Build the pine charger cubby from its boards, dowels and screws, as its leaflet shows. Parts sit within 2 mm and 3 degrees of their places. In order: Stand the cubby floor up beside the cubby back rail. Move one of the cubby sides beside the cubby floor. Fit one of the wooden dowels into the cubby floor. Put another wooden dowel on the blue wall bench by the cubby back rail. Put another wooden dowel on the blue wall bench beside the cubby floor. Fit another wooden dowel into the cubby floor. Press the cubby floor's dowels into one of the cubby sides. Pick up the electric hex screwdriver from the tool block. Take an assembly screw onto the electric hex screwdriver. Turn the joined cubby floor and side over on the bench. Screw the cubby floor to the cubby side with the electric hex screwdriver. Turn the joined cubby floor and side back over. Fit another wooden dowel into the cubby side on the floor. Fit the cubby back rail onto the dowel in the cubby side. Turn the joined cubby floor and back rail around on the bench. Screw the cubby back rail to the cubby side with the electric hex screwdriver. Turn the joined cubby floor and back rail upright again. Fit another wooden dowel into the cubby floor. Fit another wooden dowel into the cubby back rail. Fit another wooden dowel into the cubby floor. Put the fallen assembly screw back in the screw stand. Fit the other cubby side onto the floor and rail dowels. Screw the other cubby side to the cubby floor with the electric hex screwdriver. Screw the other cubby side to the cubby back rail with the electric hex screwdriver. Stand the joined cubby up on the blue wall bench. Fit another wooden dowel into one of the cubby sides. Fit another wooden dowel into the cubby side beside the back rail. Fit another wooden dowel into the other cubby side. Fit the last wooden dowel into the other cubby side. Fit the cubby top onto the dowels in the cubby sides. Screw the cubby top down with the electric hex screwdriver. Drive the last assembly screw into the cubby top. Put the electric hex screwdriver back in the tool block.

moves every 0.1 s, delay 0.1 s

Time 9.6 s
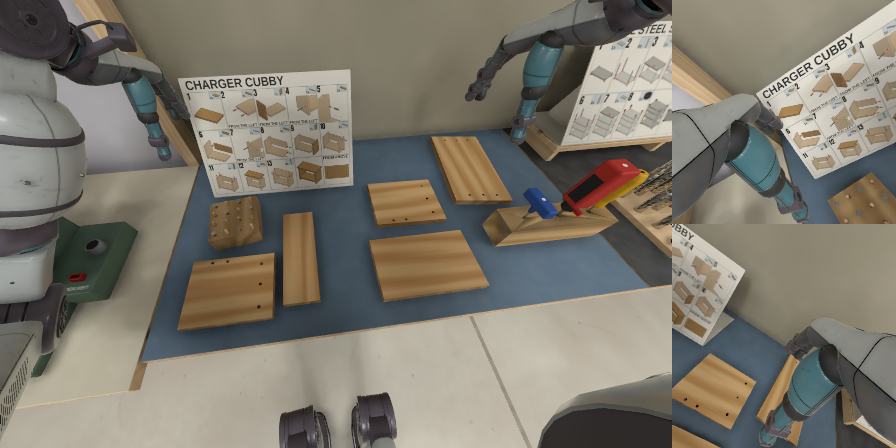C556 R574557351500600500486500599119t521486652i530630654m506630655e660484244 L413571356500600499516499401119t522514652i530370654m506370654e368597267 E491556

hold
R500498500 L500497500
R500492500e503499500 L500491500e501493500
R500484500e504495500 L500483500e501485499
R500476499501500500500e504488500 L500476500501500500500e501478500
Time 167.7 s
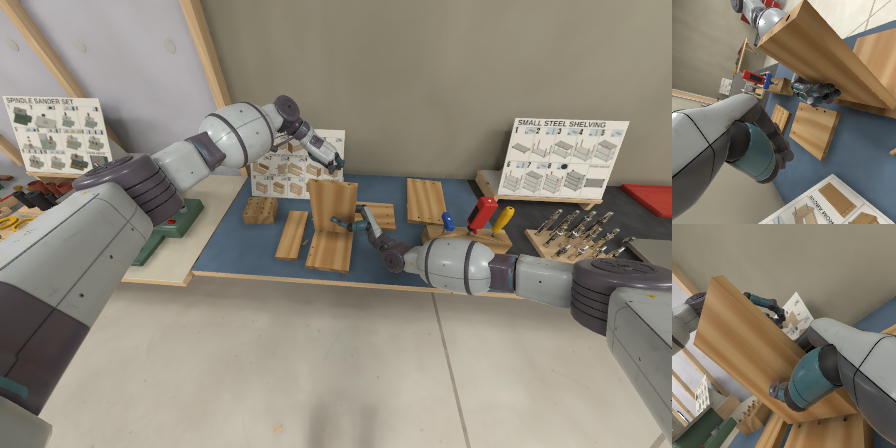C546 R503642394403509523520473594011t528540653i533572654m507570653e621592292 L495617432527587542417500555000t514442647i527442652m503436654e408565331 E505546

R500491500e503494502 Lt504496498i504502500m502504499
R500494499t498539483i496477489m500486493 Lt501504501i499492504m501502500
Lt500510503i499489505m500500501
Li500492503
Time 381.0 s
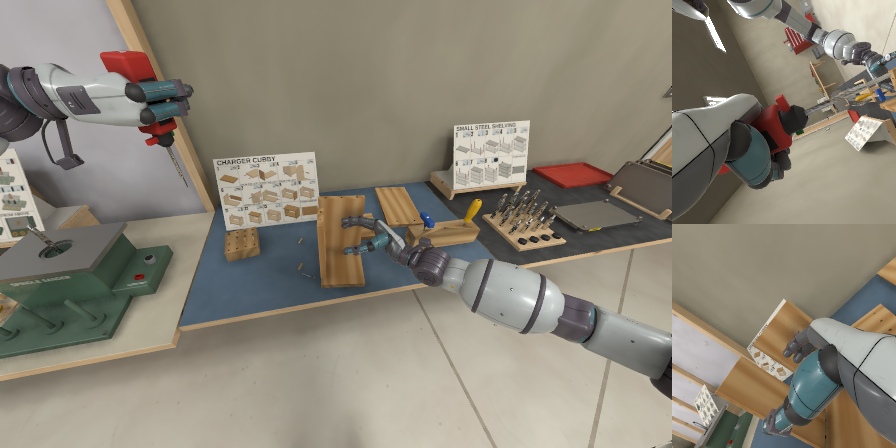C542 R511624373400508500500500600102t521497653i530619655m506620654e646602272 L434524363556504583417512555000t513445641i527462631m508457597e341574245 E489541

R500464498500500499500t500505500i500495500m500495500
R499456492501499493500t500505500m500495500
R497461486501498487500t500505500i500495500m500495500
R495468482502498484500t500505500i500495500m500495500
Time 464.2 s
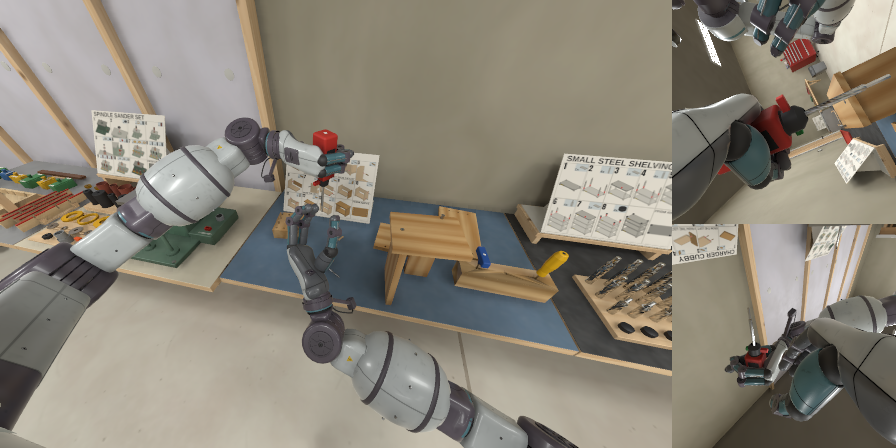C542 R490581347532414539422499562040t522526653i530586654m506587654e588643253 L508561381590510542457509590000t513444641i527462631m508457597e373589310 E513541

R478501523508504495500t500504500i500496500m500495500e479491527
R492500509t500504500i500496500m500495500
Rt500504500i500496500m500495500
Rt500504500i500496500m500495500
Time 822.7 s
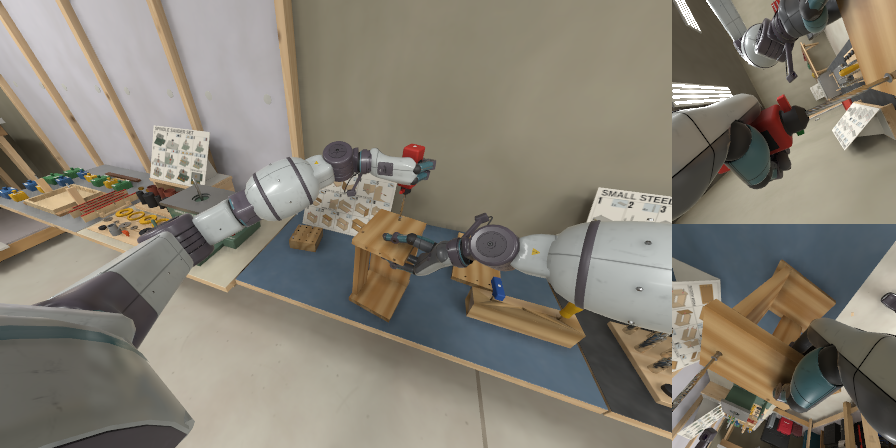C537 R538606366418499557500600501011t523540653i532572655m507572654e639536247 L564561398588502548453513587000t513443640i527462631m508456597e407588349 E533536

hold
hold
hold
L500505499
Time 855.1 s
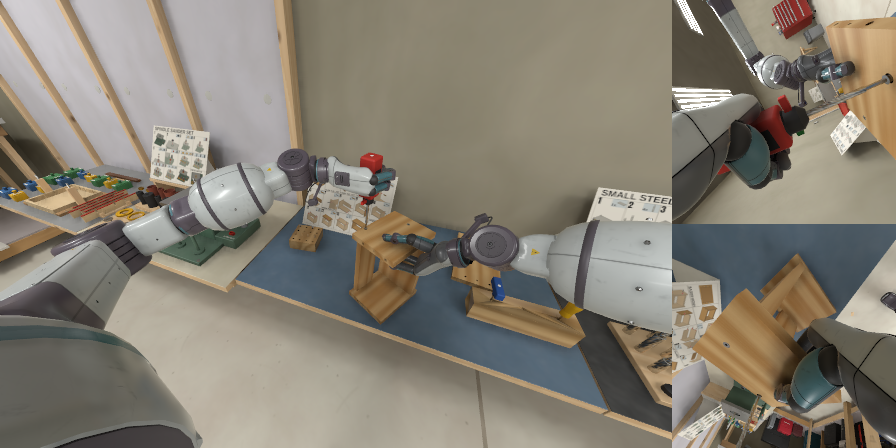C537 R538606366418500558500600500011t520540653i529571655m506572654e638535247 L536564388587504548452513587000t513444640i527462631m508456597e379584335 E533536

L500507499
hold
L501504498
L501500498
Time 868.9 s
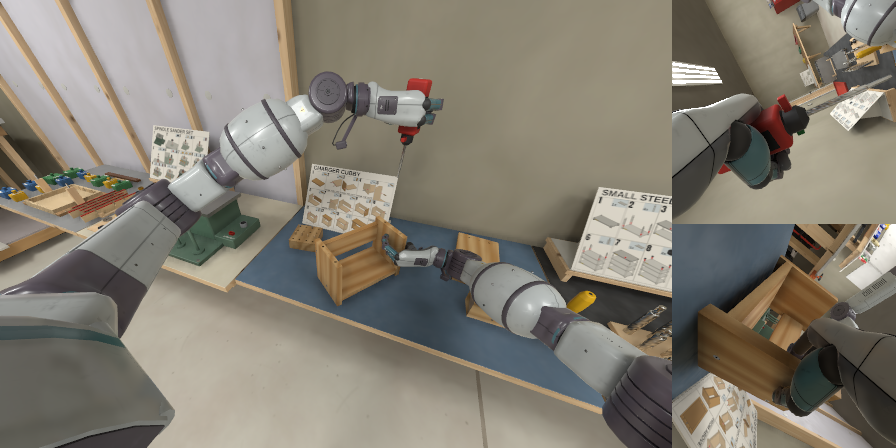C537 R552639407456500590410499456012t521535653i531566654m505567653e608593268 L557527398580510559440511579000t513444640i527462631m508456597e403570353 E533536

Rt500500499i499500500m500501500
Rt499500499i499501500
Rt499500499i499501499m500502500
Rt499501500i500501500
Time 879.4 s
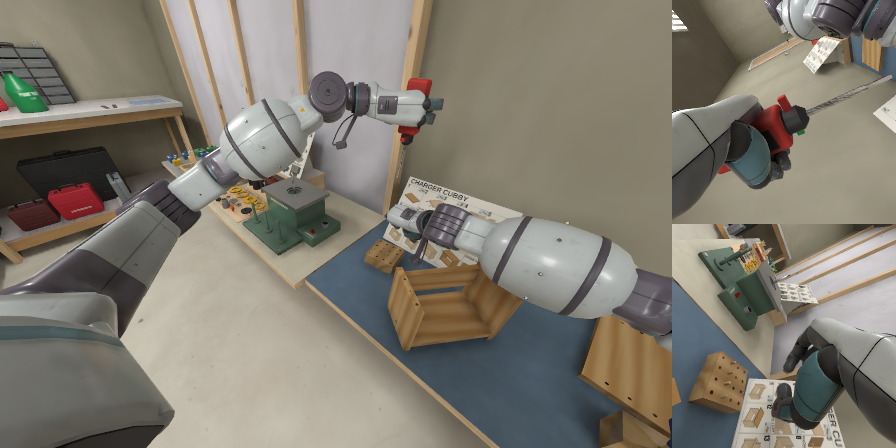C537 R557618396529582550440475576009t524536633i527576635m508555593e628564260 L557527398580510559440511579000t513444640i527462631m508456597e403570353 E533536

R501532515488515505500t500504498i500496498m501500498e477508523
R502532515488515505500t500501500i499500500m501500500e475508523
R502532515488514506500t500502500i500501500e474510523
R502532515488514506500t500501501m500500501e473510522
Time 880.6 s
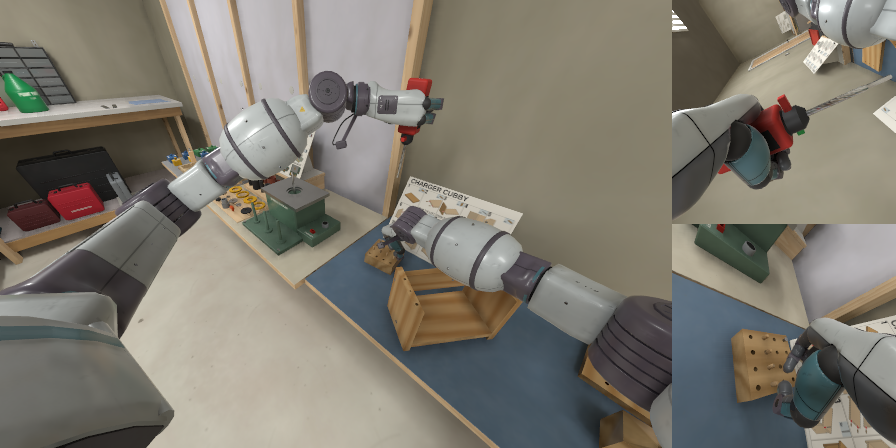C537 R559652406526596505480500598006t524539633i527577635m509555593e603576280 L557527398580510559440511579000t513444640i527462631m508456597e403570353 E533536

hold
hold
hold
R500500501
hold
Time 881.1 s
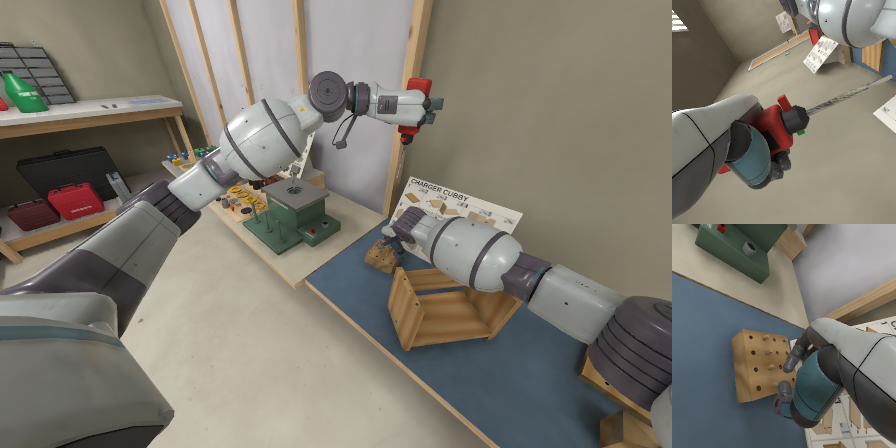C537 R559653406526596505480500598006t524539633i527577635m509555593e603576280 L557527398580510559440512579000t513444640i527462631m508456597e403570353 E533536

hold
hold
R502505500
R504510501500500501500
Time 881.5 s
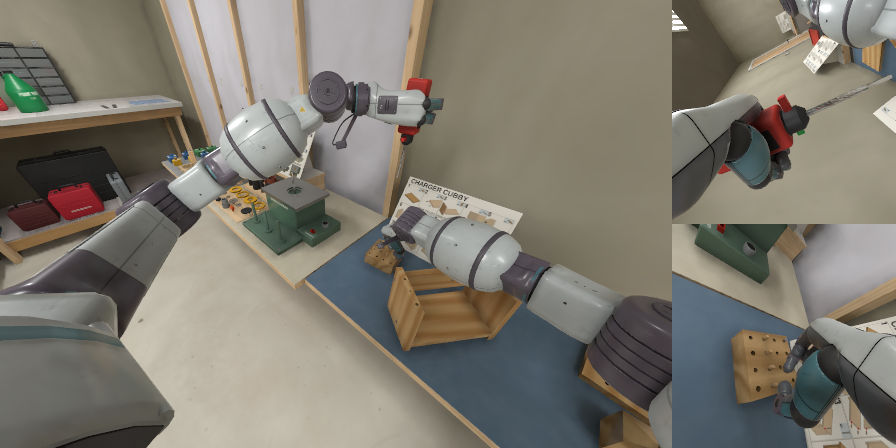C537 R559653407526596505480500598006t524539633i527577635m509555593e603576280 L557527398580510559440512579000t513444640i527462631m508456597e403570353 E533536

R504513501
R504511502
R502510501
R501509500
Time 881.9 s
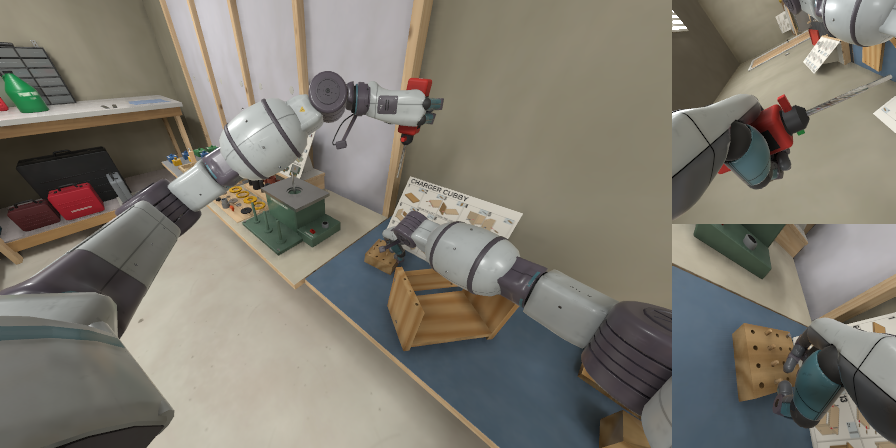C537 R560658407525597505480500598006t524539633i527577635m509555593e602579280 L557527398580510559440511579000t513444640i527462631m508456597e403569353 E533536

R500506500
hold
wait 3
Rt500502500i500498500
Rt500505500i500495500
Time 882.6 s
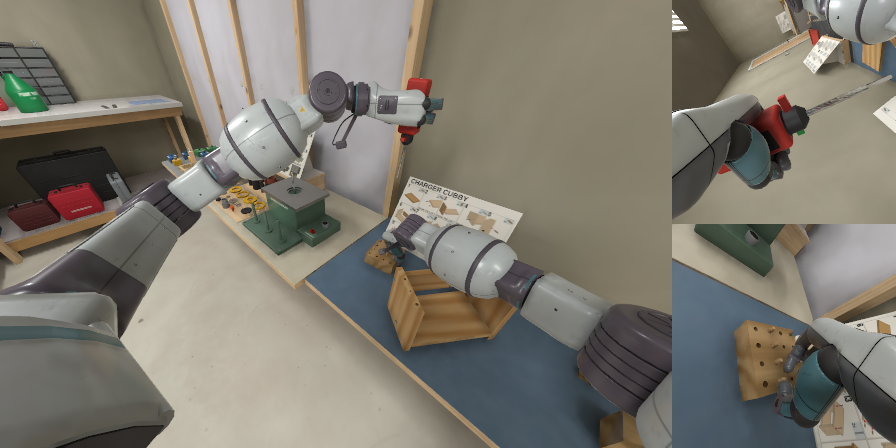C537 R560660407525597505480500598006t524539633i527577635m509555593e601580280 L557527398580510559440511579000t513444640i527462631m508456597e403569353 E533536

Rt500505500
Rt500504500i501495500
Rt500503500i501495500
Rt500503500i501495500
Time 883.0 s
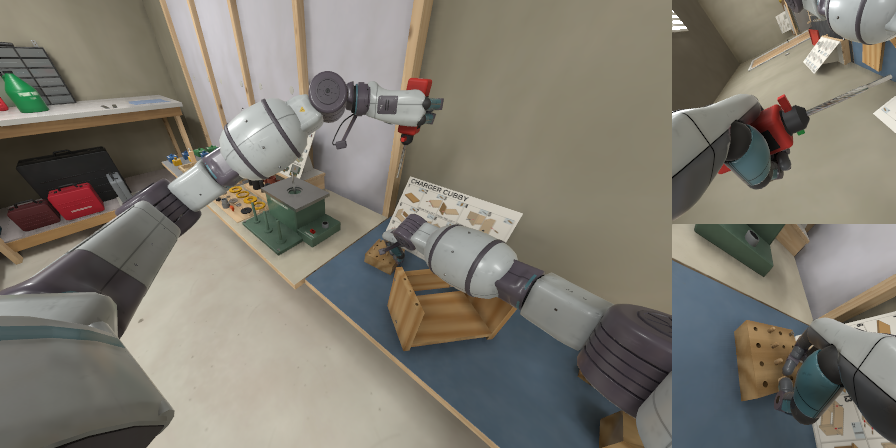C537 R560660407525597505480500598000t524545633i527571635m509555593e601580280 L557527398580510559440511579000t513444640i527462631m508456597e403570353 E533536

Rt500503500i500495500
Rt500500499i500499499
Rt501503498i501497498m500500498
Ri501498498m500500496
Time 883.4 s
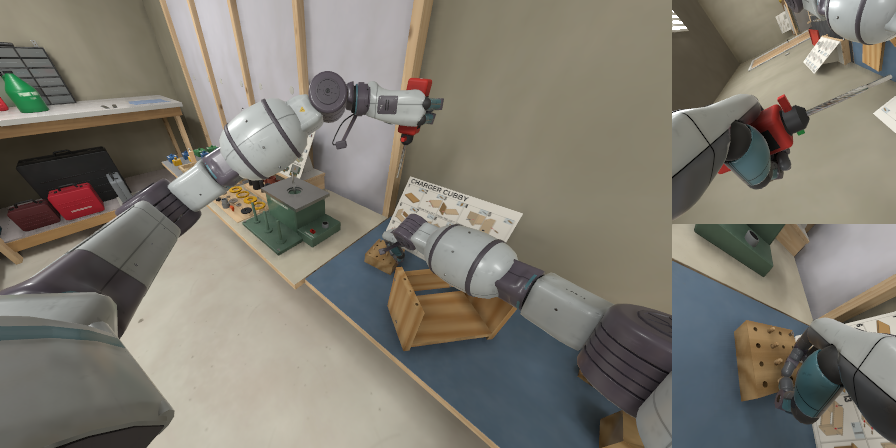C537 R560660407525597505480500598000t524545634i527568635m509555593e601580280 L557527398580510559440511579000t513444640i527462631m508456597e403570353 E533536

Rt500504498i500497499
Ri500496498m500500496
Rt500505498m500500496
Rt501506498i501495498m500500496
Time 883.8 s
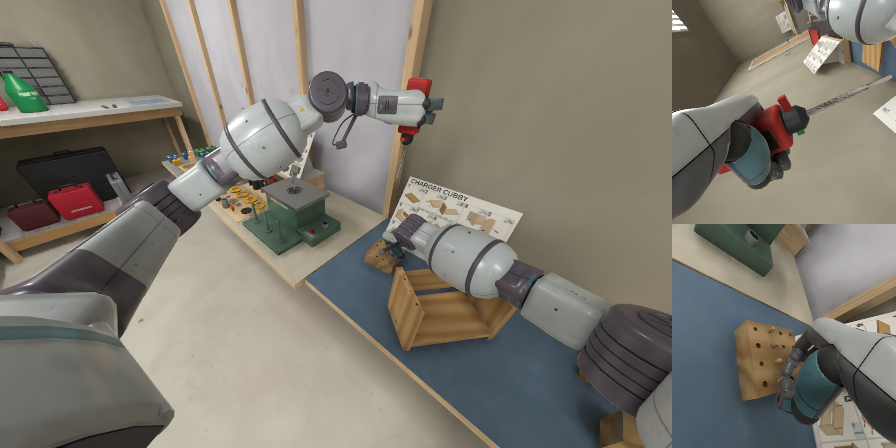C537 R560660407525597505480500598000t524546633i527568635m509555588e601580280 L557527398580510559440511579000t513444640i527462631m508456597e403570353 E533536

R500499499t501506497m500500496
R500494499t501507497i501494497m500500497
R500488500t501508496i501493496m500500497
R500481500e504487501
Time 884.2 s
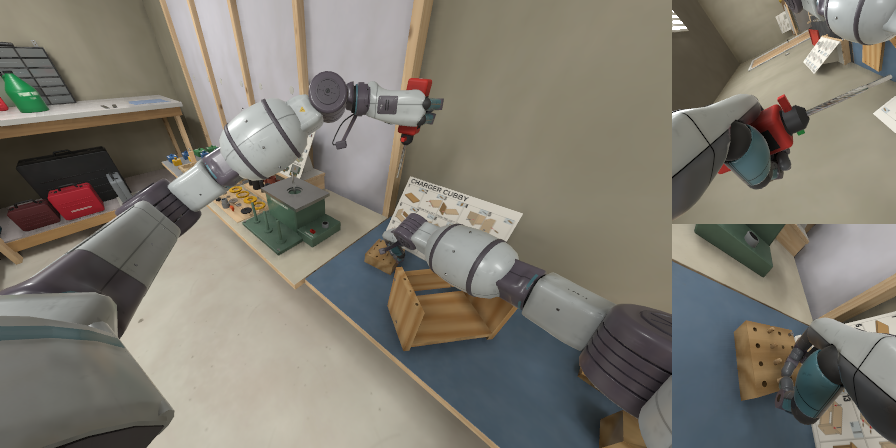C537 R561658407525597505480500598000t524546633i527568636m509555583e602580279 L557527398580510559440512579000t513444640i527462631m508456597e403570353 E533536

R499476497i502492496m500501497e507484500
R498467487500502500500e515482495
R497461475499504500500e522482489
R497458466499505500500e526481485
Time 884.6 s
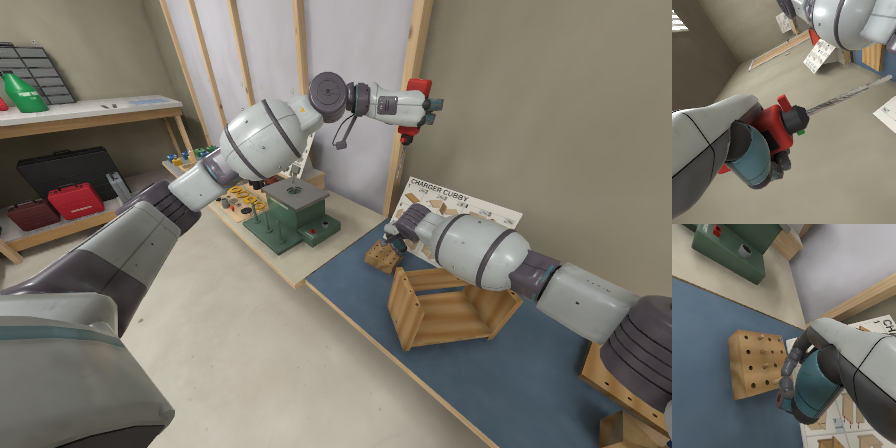C537 R560647404525597505482499598000t524546633i528567636m509556580e606574278 L557527398580510559440512579000t513444640i527462631m508456597e403570353 E533536

R496458462500506500500e526480484
R496459460500507500500e524480484
R496458460499507500500e521480485
R496459460498507500500e518480486
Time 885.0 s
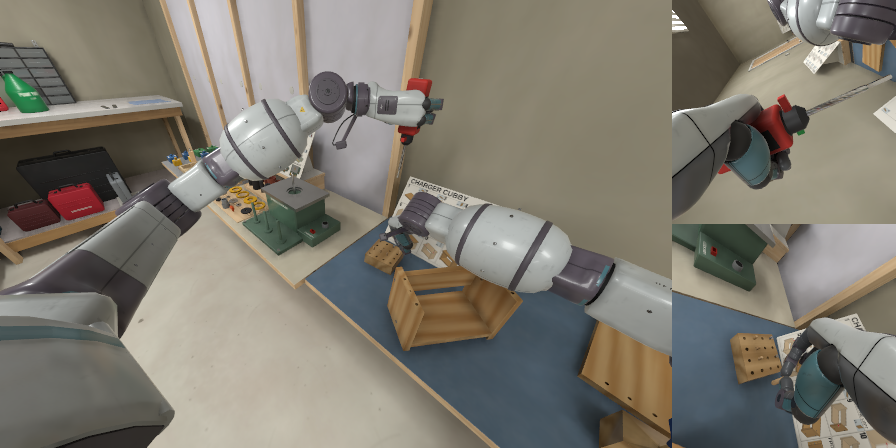C537 R558630389525597504490498600000t524546633i528567636m509556580e616567272 L557527398580510559440511579000t513444640i527462631m508456597e403570353 E533536

R496462458498507499500e517480487
R495466455499507499500e516482487
R494471452499508500500e515485486
R495477449499509500500e514489486
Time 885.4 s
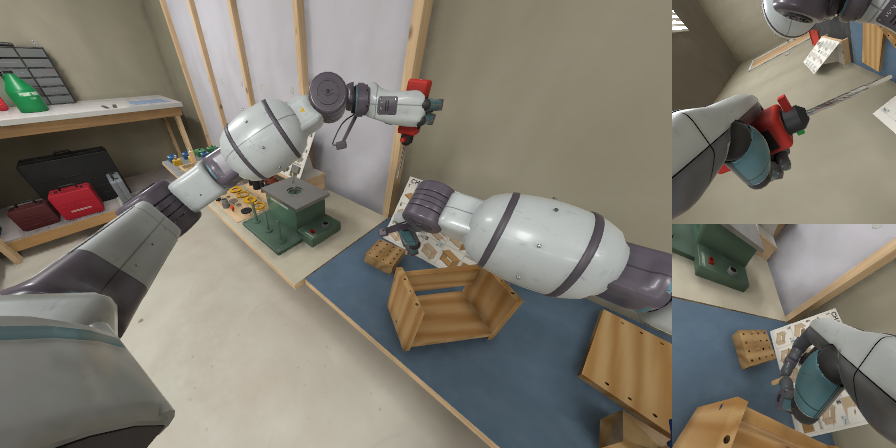C537 R556615372526597502500498600000t524546633i528567636m509556580e624559265 L557527398580510559440512579000t513444640i527462631m508456597e403570353 E533536

R494484446499509500500e513492486
R494493444498509499500e511497487
R494496444499509499500e509499488
R494500444499510499500e508502489
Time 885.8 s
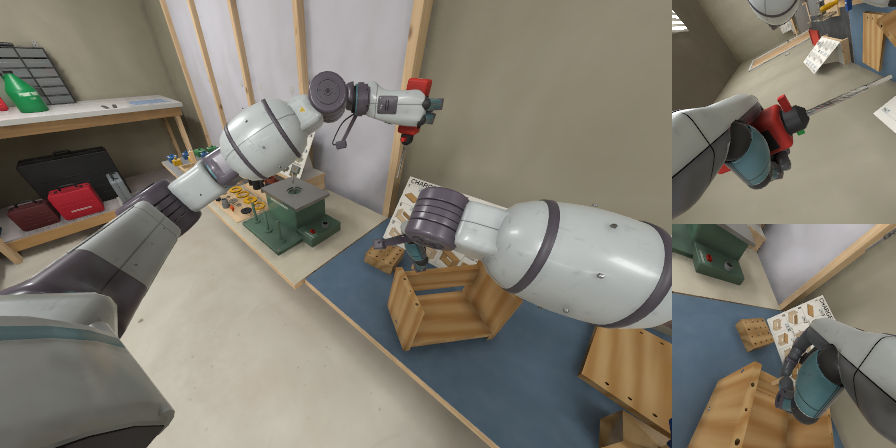C537 R553609350526597499512498599000t524546633i528567636m509556580e630556259 L557527398580510559440511579000t513444640i527462631m508456597e403570353 E533536

R495504447498509499500e506505491
R496512464498506500500t502509496i501492495m500500499e502508495
R498522482498503500500
R500518495
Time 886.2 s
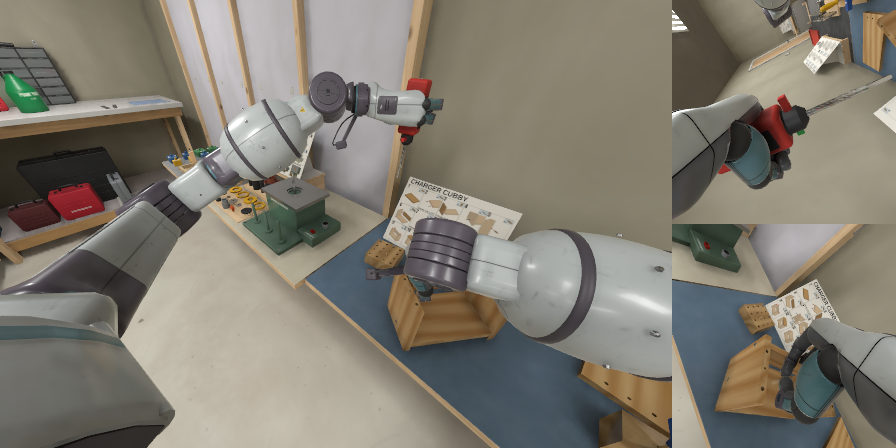C537 R551612332525597496522498598000t524546633i528567636m509556579e633558254 L557527398580510559440511579000t513444640i527462631m508456597e403570353 E533536

R500507500499501499500
hold
hold
hold
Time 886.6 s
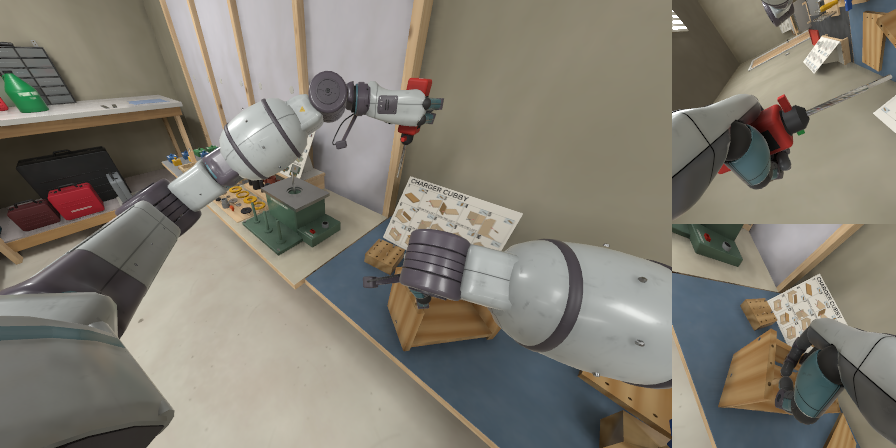C537 R551615331526596495523499597000t524546634i528567636m509556579e632561254 L557527398580510559440512579000t513444640i527462631m508456597e403569353 E533536

hold
R498504500501500497500
R496508500502500493500
R498508500502500494500
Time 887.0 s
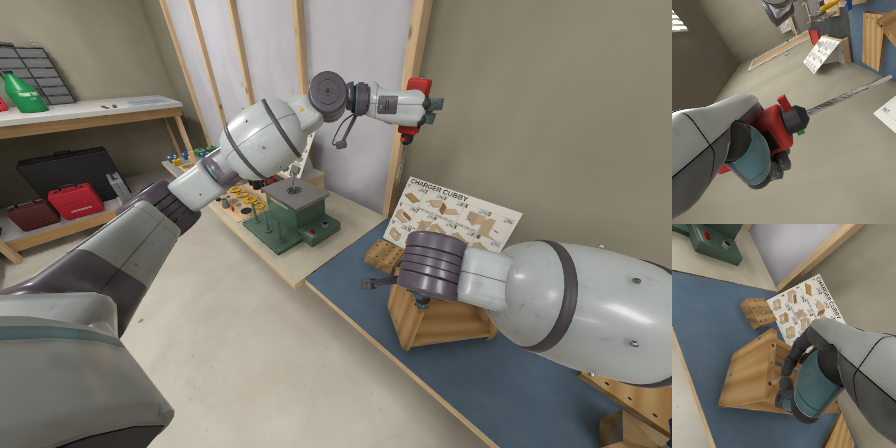C537 R551616331528596495523498597000t524546634i528567636m509556579e632561255 L557527398580510559440511579000t513444640i527462631m508456597e403570353 E533536

R501505501
R503503500500500499500
hold
R500500500
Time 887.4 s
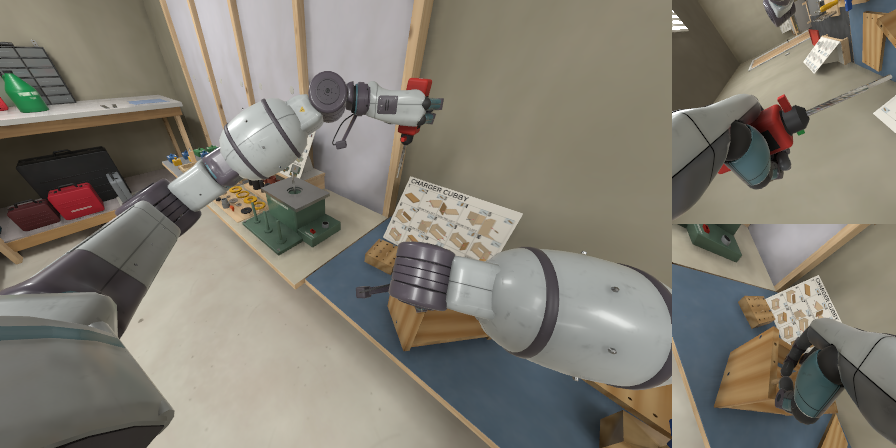C537 R551618331533594497523496597000t524546634i528567636m509556579e630562257 L557527398580510559440511579000t513444640i527462631m508456597e403570353 E533536

hold
hold
hold
R501501500
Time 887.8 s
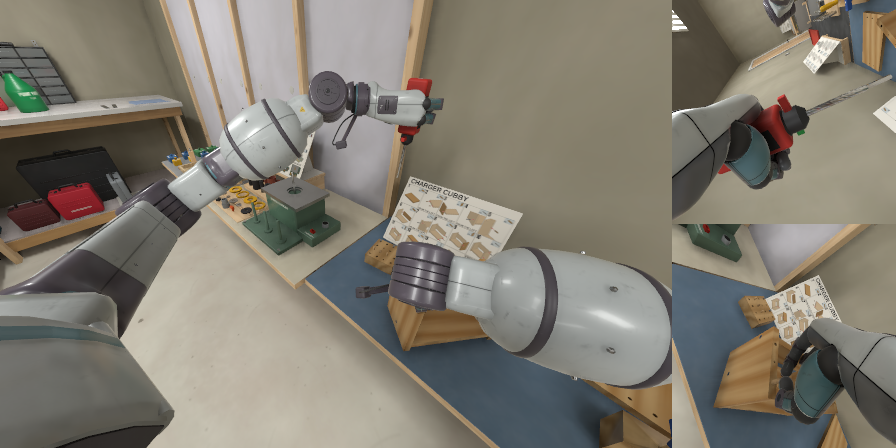C537 R551618332533594497523496597000t524546634i528567636m509556579e630562257 L557527398580510559440512579000t513444640i527462631m508456597e403569353 E533536

R501502500501500500500
R501502500
R501501501
R502501501
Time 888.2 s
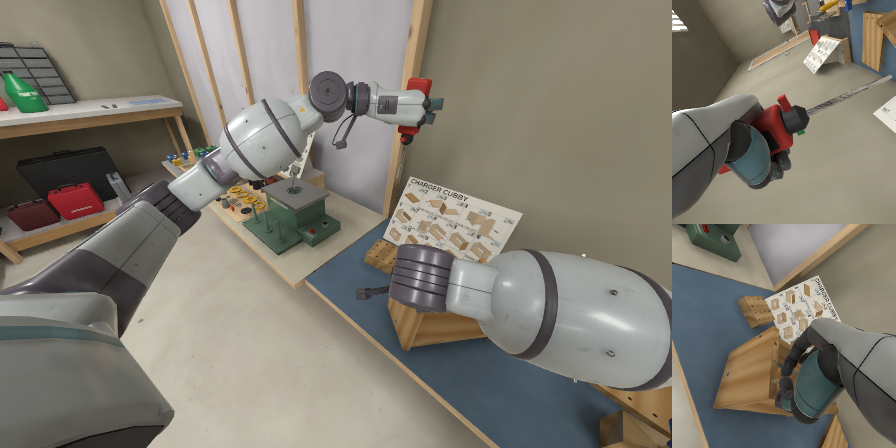C537 R551619332533594497523495597000t524546634i528567636m509556579e630562257 L557527398580510559440511579000t513444640i527462631m508456597e403570353 E533536

R502502501
R501502500
hold
R500502499
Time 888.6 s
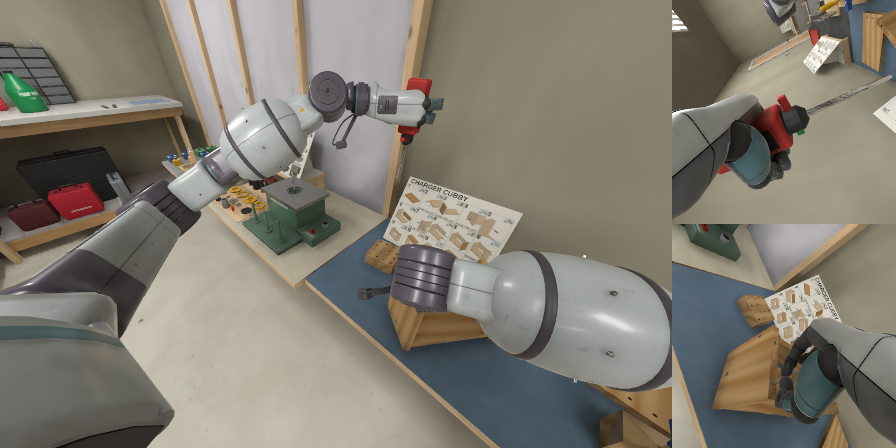C537 R552619332533594497523495597000t524546634i528567636m509556579e631562256 L557527398580510559440511579000t513444640i527462631m508456597e403570353 E533536

R500503500
R500503500
R500504500
R500504500
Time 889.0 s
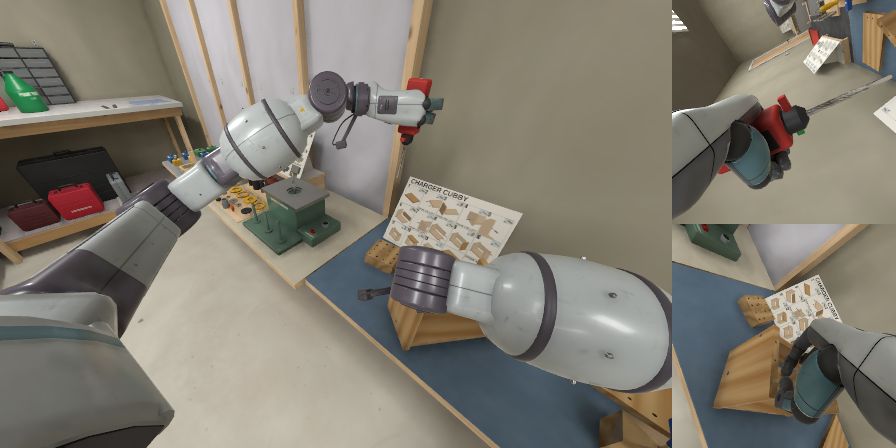C537 R552620332533594498523495597000t524546634i528567636m509556579e631563256 L557527398580510559440511579000t513444640i527462631m508456597e403570353 E533536

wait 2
Rt501504498i500496498
Rt500499500i500499500
Ri500501500
Rt500499500
Rt500499500i500502500
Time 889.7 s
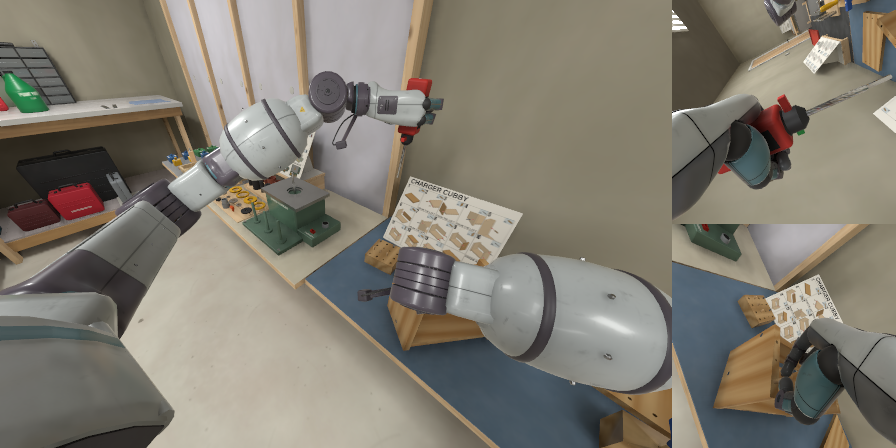C537 R552620332533594497523495597000t524545633i528567635m509556579e631563256 L557527398580510559440512579000t513444640i527462631m508456597e403570353 E533536

Rt500498500i500502500
Rt501495500i500506500m500500501
Rt500494500i499506500m500499506
Rt500497500m500498509
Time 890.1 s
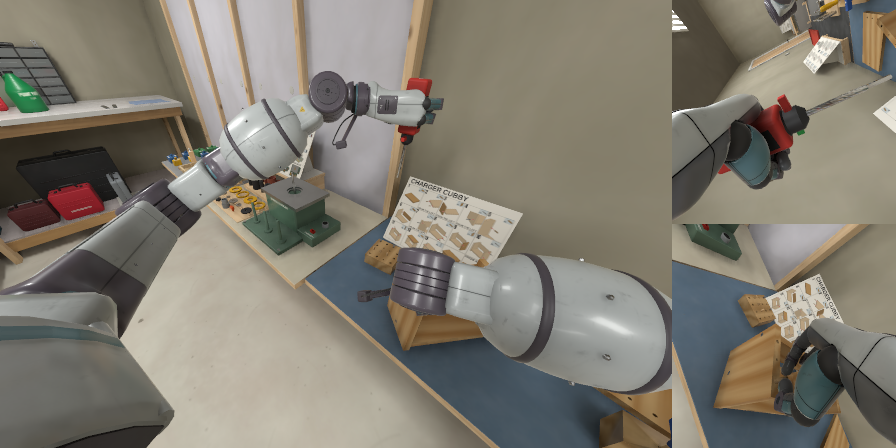C537 R552621332533594497523495597002t524542634i528572635m509556579e631563256 L557527398580510559440511579000t513444640i527462631m508456597e403570353 E533536

Rt500501500m500498509
R500499500500500504500i499500500m500500507
R501498500500500510500m500501505e510502485
R503497500500500514500
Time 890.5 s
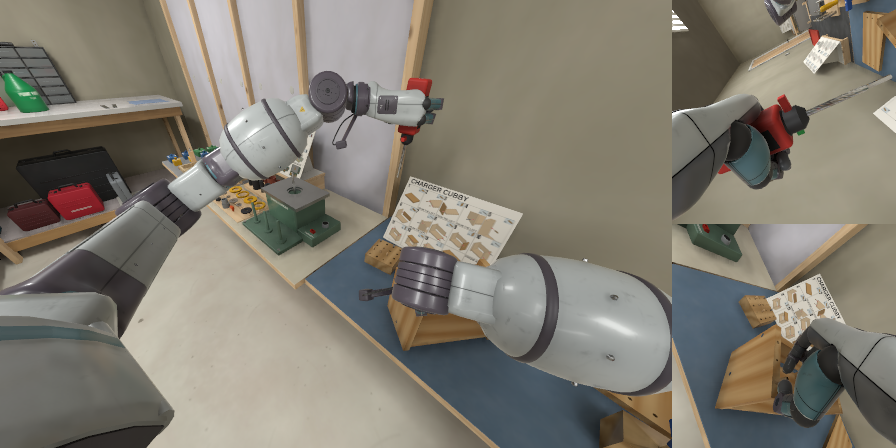C537 R552621332530595497523496597003t524541634i527575635m509554590e631564255 L557527398580510559440512579000t513444640i527462631m508456597e403569353 E533536

R504496500501500516500
R503497499501500517500
R503498499500500517500
R503498500500500513500
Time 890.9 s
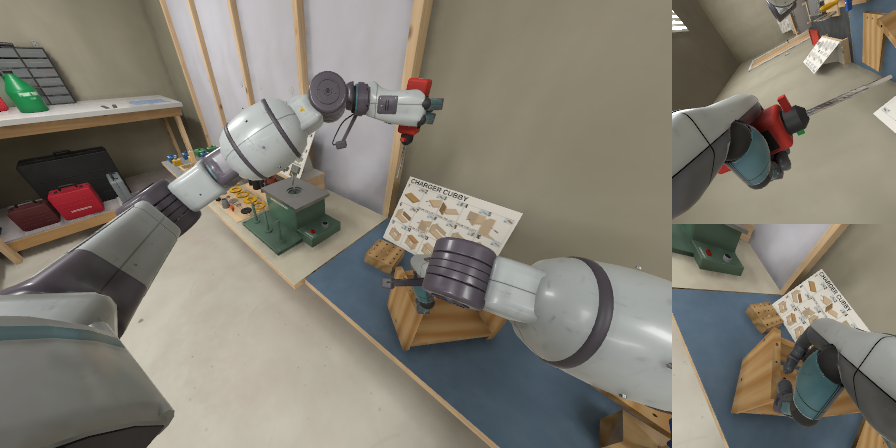C537 R552620332508600498524500597003t524541634i527575635m509555592e637567245 L557527398580510559440511579000t513444640i527462631m508456597e403570353 E533536

Rm500500501
hold
R499500500500500501500
hold
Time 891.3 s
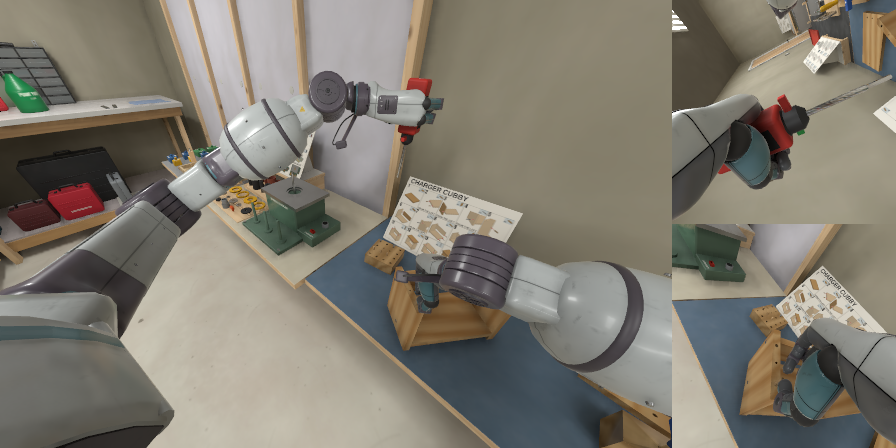C537 R552619332499600498523502597003t524542634i527575635m509555593e640569240 L557527398580510559440511579000t513444640i527462631m508456597e403569353 E533536

hold
Rt500503500i501496500
Rt500505500i501495500
R500500500i501495500
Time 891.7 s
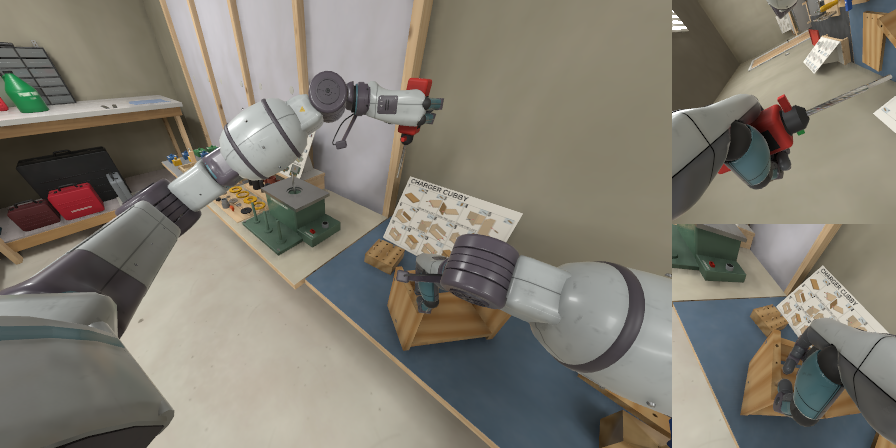C537 R552619332499600498523502597001t524543634i527573636m509555593e640569239 L557527398580510559440511579000t513444640i527462631m508456597e403569353 E533536

Rt499504500i500495500
Rt499504500i500495500
Rt500501499i500498499m500500499
R500502500t501503497i501498498m500500497
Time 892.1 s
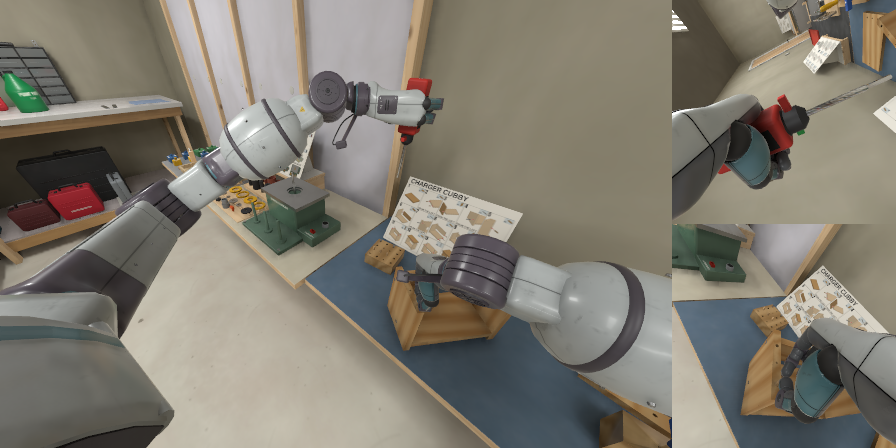C537 R552619332499600498523502597000t524547634i528567636m509555593e640569239 L557527398580510559440511579000t513444640i527462631m508456597e403570353 E533536

R501506500t501501497i500500498
R500510500501500500500t501505498i501496499m500499497e500503498
R500515500
R500518500t500505500i500497500
